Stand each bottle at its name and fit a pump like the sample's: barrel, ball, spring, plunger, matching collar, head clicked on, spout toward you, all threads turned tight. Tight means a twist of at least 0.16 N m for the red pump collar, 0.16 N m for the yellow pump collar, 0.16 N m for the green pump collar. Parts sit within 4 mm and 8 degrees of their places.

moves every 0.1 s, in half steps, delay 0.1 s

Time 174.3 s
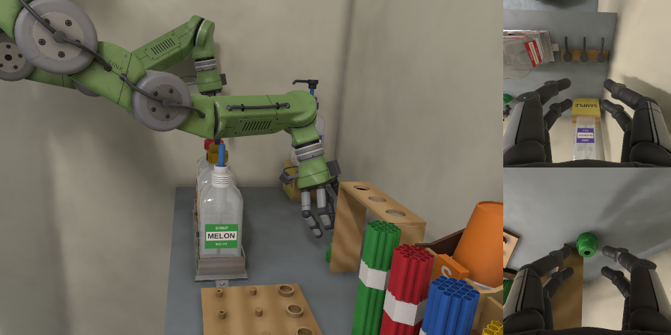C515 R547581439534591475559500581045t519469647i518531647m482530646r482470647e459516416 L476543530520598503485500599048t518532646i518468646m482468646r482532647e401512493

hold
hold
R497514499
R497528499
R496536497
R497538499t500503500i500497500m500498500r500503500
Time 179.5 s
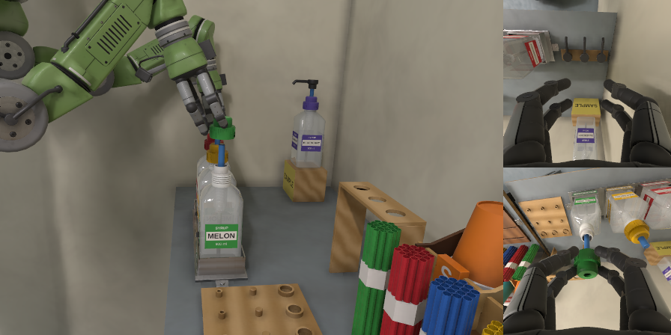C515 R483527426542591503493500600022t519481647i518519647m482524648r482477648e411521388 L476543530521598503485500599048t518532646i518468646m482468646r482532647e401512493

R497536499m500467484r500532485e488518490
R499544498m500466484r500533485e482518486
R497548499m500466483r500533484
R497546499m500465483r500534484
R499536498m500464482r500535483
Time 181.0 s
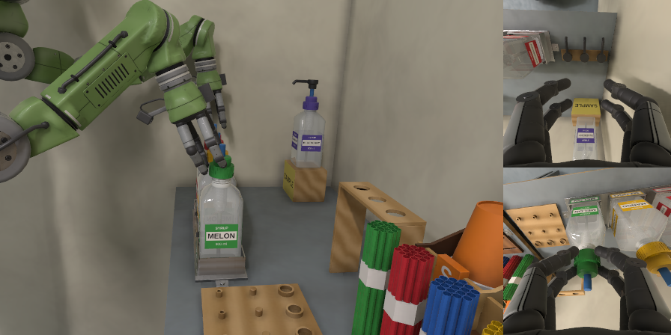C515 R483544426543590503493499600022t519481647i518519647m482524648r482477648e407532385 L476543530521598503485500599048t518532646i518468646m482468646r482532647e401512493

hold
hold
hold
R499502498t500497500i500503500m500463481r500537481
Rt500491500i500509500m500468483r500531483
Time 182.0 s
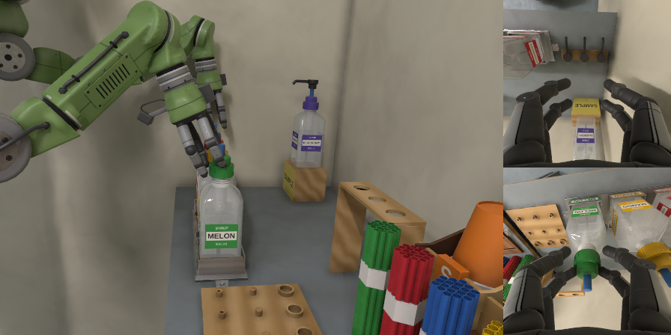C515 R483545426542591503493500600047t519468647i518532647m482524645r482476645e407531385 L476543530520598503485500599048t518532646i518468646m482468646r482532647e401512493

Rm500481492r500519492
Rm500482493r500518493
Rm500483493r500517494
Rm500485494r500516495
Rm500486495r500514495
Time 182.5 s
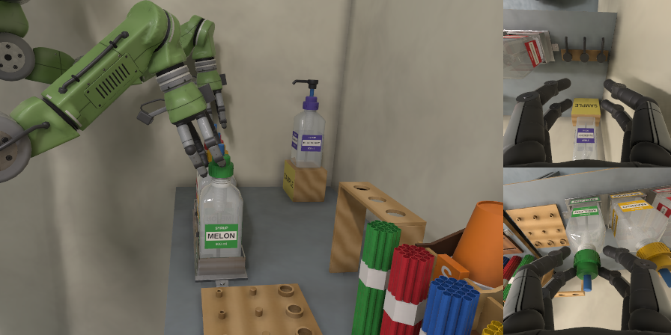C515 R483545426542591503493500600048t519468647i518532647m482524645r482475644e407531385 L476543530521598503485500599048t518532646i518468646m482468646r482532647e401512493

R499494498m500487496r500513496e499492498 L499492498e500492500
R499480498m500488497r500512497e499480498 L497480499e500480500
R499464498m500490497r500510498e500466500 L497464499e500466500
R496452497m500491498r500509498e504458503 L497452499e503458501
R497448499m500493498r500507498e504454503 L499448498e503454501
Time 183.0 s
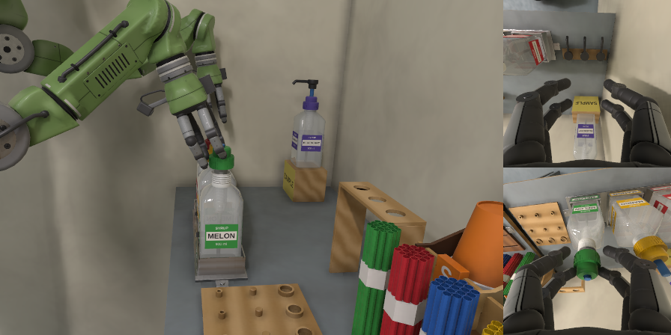C515 R483538426542591503493500600048t519468647i518532647m482524645r482476645e407525385 L476536530521598503485500599048t518532646i518468646m482468646r482532647e401505493

R497450499m500494499r500506499e503454501 L499450498e503454501
R499452498m500496499r500505499e501454502 L499452498e501454502
R499456498m500497500r500503500e500456500 L497454499e500454500
R499460498m500498500r500502500e500458500 L497460499e500458500
R497472499m500499500r500500501e496466497 L497472499e497466499
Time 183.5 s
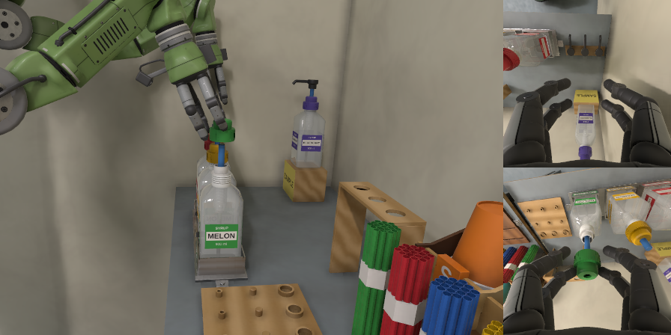C515 R483526426542591503493500600048t519468647i518532647m482525645r482476645e407513385 L476524530521598503485500599048t518532646i518468646m482468646r482532647e401493493

Rm500501500r500498500
Rm500503501r500497501
R499498498m500505501r500495501
Rm500506501r500494501
L499496498
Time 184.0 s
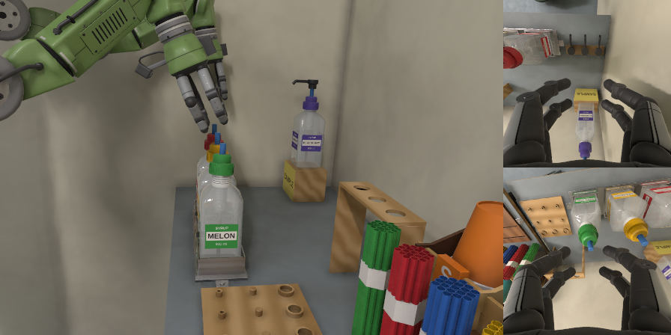C515 R483524426542591503493500600048t519468647i518532647m482529646r482471647e406511384 L476523530520598503485500599048t518532646i518468646m482468646r482532647e401491493

Rm500503500
R501496502500496500500t500501500i500498500m500499500r500502500
R509486514501478502500t500506499i500492498m500492499r500509498
R522476527500454504500t500501500i500499500m500499500r500501500
R541468538497424508500
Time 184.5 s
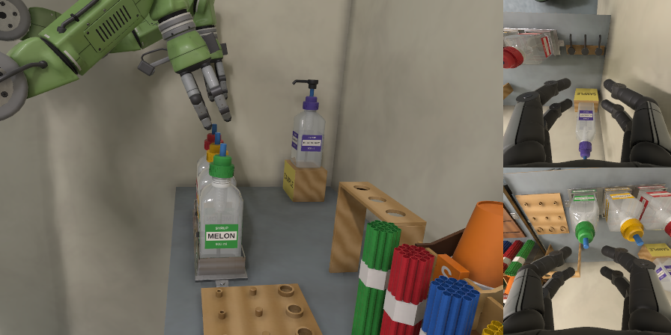C515 R485522429539591510477500597040t519472646i518527646m482527646r482474646e410509387 L476523530521598503485500599048t518532646i518468646m482468646r482532647e401491493

R555464544495402509500i500503501
R559464544493392508500i500501500
R559468543492388506500
R554472543492388506500
R550476543491388504500
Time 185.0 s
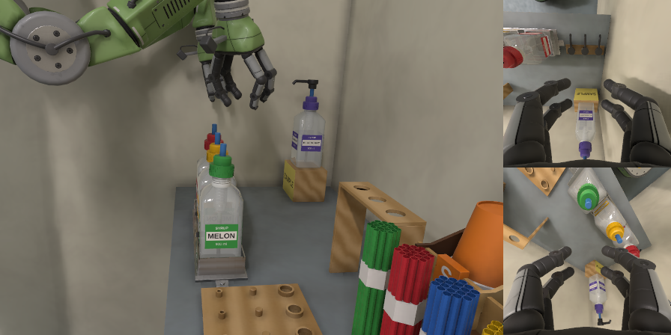C515 R500514442511595528407500536044t519470647i518530647m482530646r482470647e432493396 L477523530521598503485500599048t518532646i518468646m482468646r482532647e401491493

R547480546489388501500
R542486549489388496500
R533496553490390494500
R520506555492390493500
R499520549493392490500
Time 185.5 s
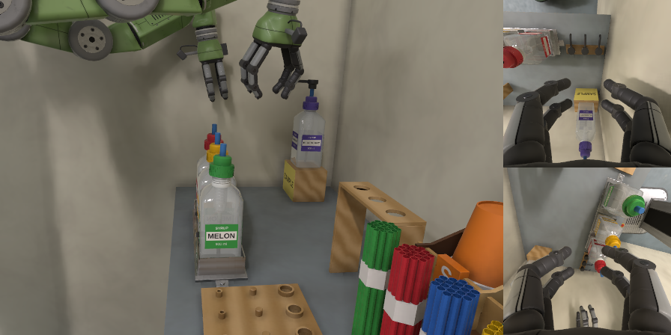C515 R509512455487598516421499439044t519470647i518530647m482530646r482470647e452471409 L477523530521598503485500599048t518532646i518468646m482468646r482532647e401491493

R478532537493394490500
R461542521495392489500e480502528
R451542508498390487500e463526511
R443546497500390487500e449536496
R440546491503390488500e439532485
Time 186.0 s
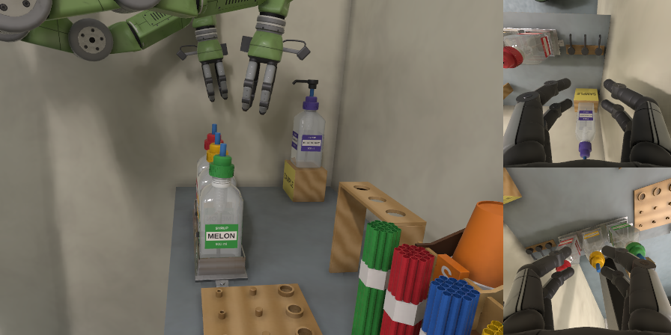C515 R500523460490599499509500400044t519470647i518530647m482530646r482470647e445472414 L476523530521598503485500599048t518532646i518468646m482468646r482532647e401491493

R437548484505388488500e433540472 Le503496501
R435548481506392490500
R436544478505408493500
R446536480505430496500
R469522486504460498500
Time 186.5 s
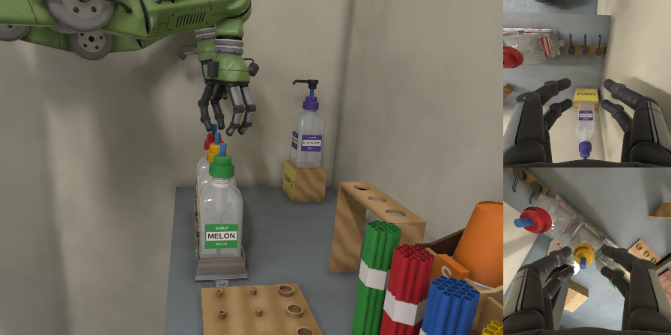C515 R484535456500600500583500444044t519470647i518530647m482530646r482470647e428480404 L476523530520598503485500599048t518532646i518468646m482468646r482532647e401491493

hold
hold
hold
hold
R496500497
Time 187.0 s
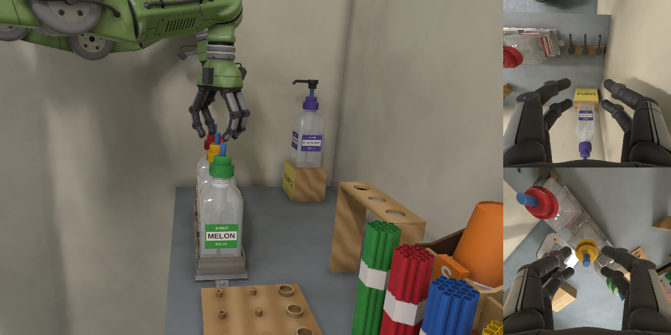C515 R484536455500600500586500449044t519470647i518530647m482530646r482470647e427481403 L477523530520598503485500599048t518532646i518468646m482468646r482532647e401491493

R496508495
R496520495e500520500 Le503498501
R496530497
R497536499
R499534498
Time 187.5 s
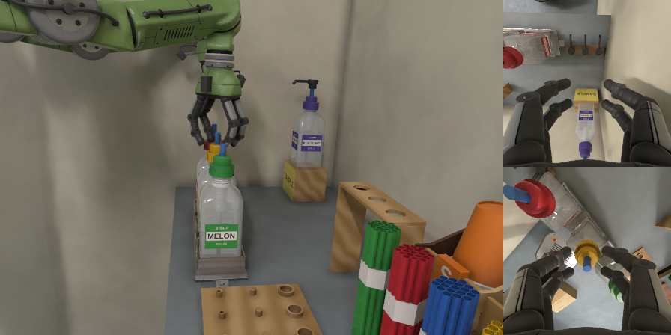C515 R483542455500600500586500449044t519470647i518530647m482530646r482470647e426485403 L476523530521598503485500599048t518532646i518468646m482468646r482532647e401491493

R499530498t500503500i500497500m500498500r500503500
R499520498t500509500i500492500m500492500r500509500
R497512499t500502500i500498500m500498500r500502500
Rt500505498i500492498m500492498r500508498
Rt500504500i500496500m500497500r500504500
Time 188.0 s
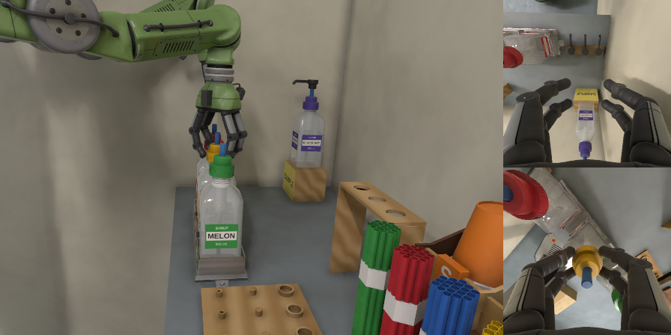C515 R483547455500600500586500449035t519475646i518525646m482525646r482476646e426487403 L476523530521598503485500599048t518532646i518468646m482468646r482532647e401491493

Ri500499500m500496500r500505500
R498498496500504500500t500501500i500497500r500503500
R498500496500530500500t500505498i500489497m500490497r500509497
R499500498500560500500t500509496i500483494m500484494r500515494
R499500498500586500500t500510496r500515494
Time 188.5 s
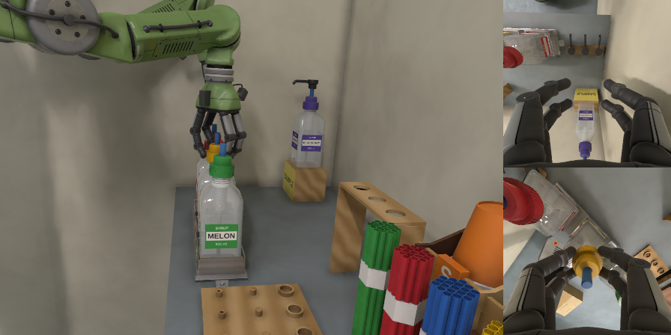C515 R483547455500600500573500431029t519477646i518523646m482522646r482478646e426488403 L476523530521598503485500599048t518532646i518468646m482468646r482532647e401491493

R497500499500602500500
R497498499500610500500m500487496
R497498499500612500500
R499498498500612500500
R499500498500612500500
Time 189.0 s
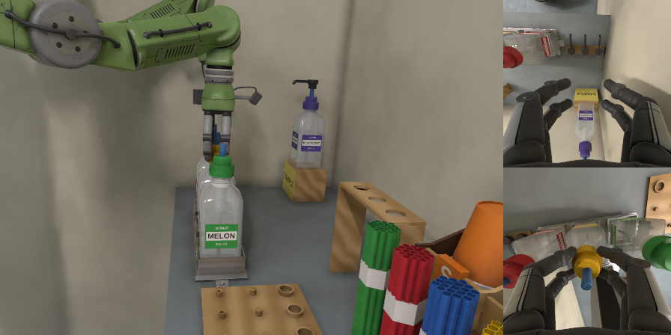C515 R483547455500600500483500401028t519478645i518522646m482522645r482479646e426493403 L476523530521598503485500599048t518532646i518468646m482468646r482532647e401491493

R496500497500614500500
R496500497500612500500
R499500498500612500500
R499500498500612500500
R499500498498612501500
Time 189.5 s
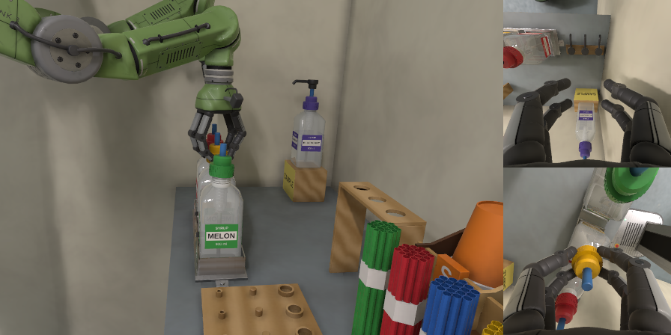C515 R483548455500600501407501464028t519478645i518522646m482522645r482479646e427499403 L476523530521598503485500599048t518532646i518468646m482468646r482532647e401491493

R499500498500612500500
R497500499500612500500
R496498497500612500500
R496500497500612500500
R499500498500612500500
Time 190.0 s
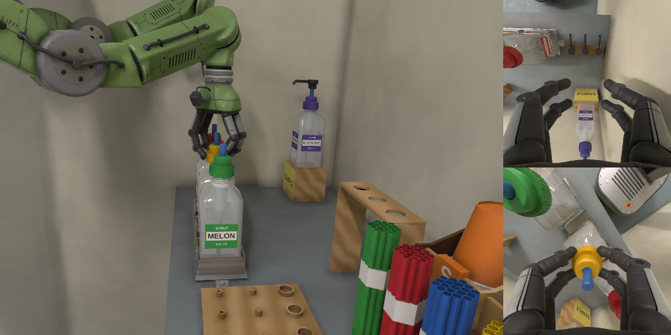C515 R483548455501600500421500562028t519478645i518522646m482522645r482479646e427504404 L476523530521598503485500599048t518532646i518468646m482468646r482532647e401491493

R499500498500612500500
R499500498500612500500
R499500498500612500500
R499500498500612500500
R497500499500612500500
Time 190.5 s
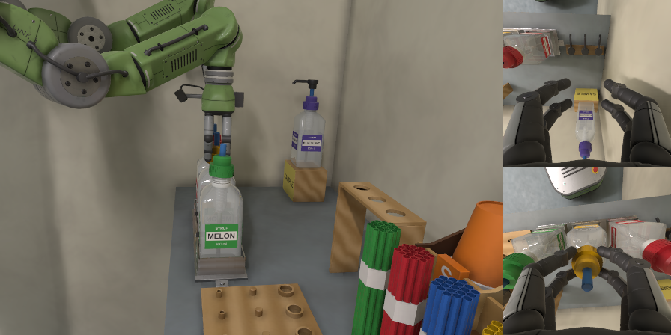C515 R483548455500600499513501599028t519478645i518522646m482522645r482479646e429508405 L476523530521598503485500599048t518532646i518468646m482468646r482532647e401491493

R496500497502612499500
R496500497502612499500e503504501
R499500498500612500500t499506498i500489497m500490497r500511497
R499500498500612500500t500502499i500496499m500496499r500504499e504500505
R499500498500606500500t500499500i500501500m500501500r500499500
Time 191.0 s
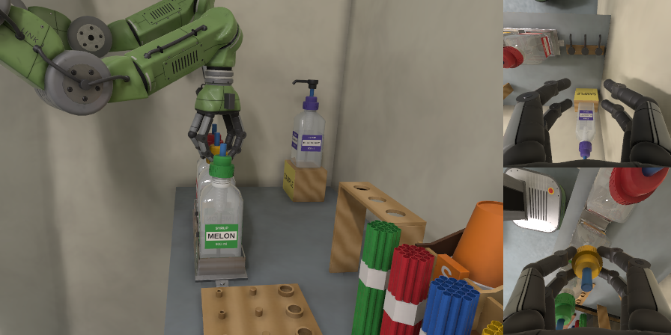C515 R483548455500600500592500540029t519477645i518523646m482522645r482478646e429510405 L476523530520598503485500599048t518532646i518468646m482468646r482532647e401490493

R497500499500566500500t500499500i500501500m500501500r500499500
R497498499500526500500t500498500i500502500m500502500r500498500
Rt500498500i500502500m500502500r500498500
Rt500496500i500504500m500504500r500496500
Rt500498500i500504500
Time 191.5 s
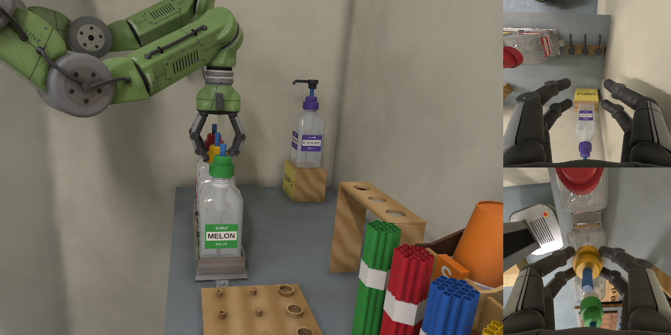C515 R483548455500600499599500511036t519474646i518526646m482526646r482475646e429510406 L476523530521598503485500599048t518532646i518468646m482468646r482532647e401490493

Rm500503500
R499500498500480500500m500501500r500498500
R501502497500450500500t500498500m500501500r500498500
R501502497500420500500t500498501m500501501
R499500498500398500500r500498501
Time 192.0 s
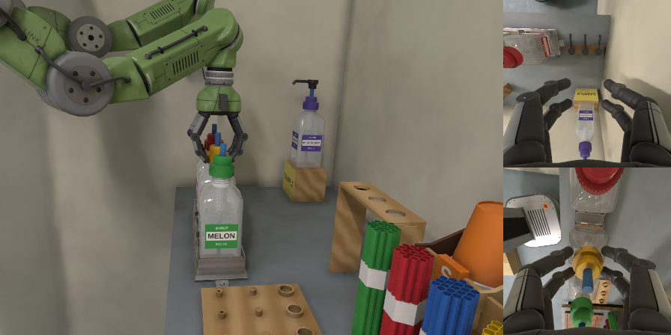C515 R483549455500600499590500543042t519472646i518529646m482528646r482472646e429510405 L476523530521598503485500599048t518532646i518468646m482468646r482532647e401490493

R499498498500386500500t500499501i500501501m500501501
R496498497501384502500r500499500
R498498496501384502500
R499500498502384499500
R499500498502382499500
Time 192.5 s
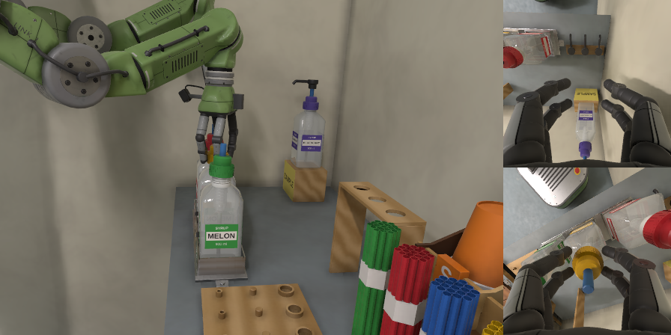C515 R483549455500600500507500600044t519471647i518530647m482530647r482471646e428506404 L476523530521598503485500599048t518532646i518468646m482468646r482532647e401490493

R499498498500382500500
R499498498500384500500
R497498499500384500500
R497500499500382500500
R499498498500382500500
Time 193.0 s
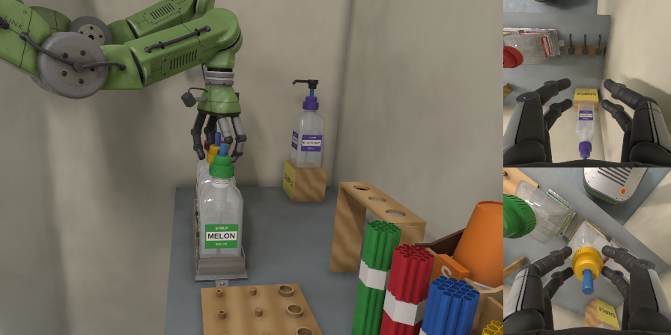C515 R483549455500600500415500553044t519471647i518530647m482530647r482470646e428502404 L476523530521598503485500599048t518532646i518468646m482468646r482532647e401490493

R499498498500384500500
R497498499502384499500
R499500498502382499500
R498500496500382500500
R499498498500384500500
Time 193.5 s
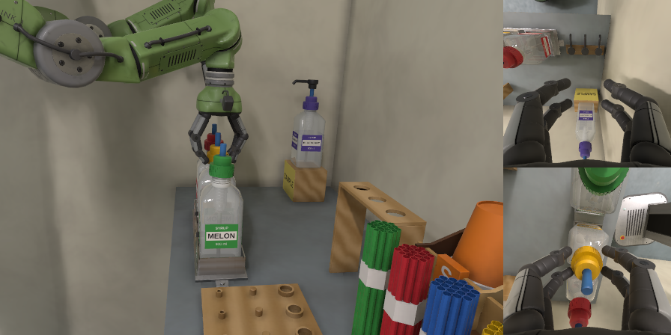C515 R483549455500600500413500450044t519471647i518530647m482530647r482470646e427498403 L476523530521598503485500599048t518532646i518468646m482468646r482532647e401490493

R497498499500384500500
R499498498502384499500
R497498499502382499500t499501500i500499500m500499500
R498500496500382500500t499507500i500493500m500493500r500506500
R498500496500384500500t500505500i500489500m500494500r500511501
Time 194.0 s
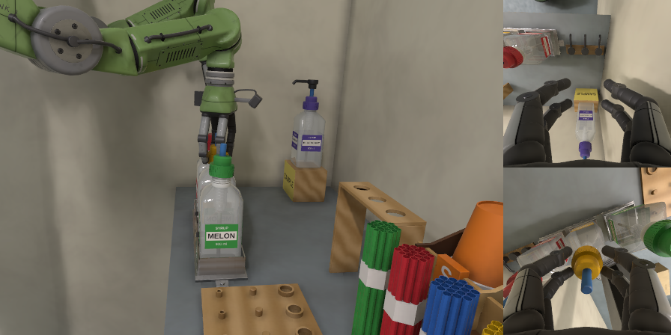C515 R483549455499600500503500400040t518473647i518528647m482528647r482471646e427494403 L476523530521598503485500599048t518532646i518468646m482468646r482532647e401490493

R499498498502414499500t500505500i500494500m500494500
R499498498502458499500t500499500i500494500m500494500r500505500
R497498499500490500500t500504499i500494498m500495499r500504498
Rt500508498i500488496m500489497r500511496
R497500499500520500500t500510497i500487495m500489496r500514495
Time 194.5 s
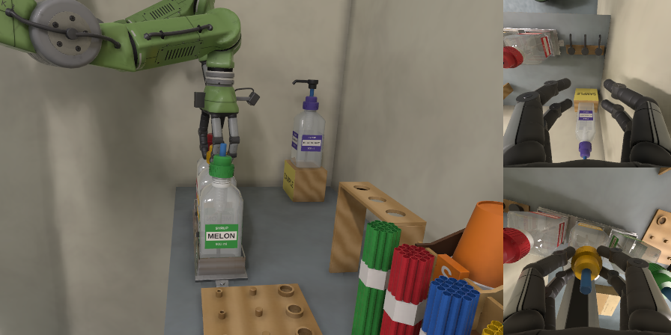C515 R483549455500600500542500409029t519477647i518522647m482522647r482477647e426492403 L476523530521598503485500599048t518532646i518468646m482468646r482532647e401490493

R499500498500550500500
R499498498500580500500m500489496
R498498496500602500500
R499498498499612498500t500509497i500486495m500487495r500514495
R499498498499616498500t500510497i500485495m500486495r500516495
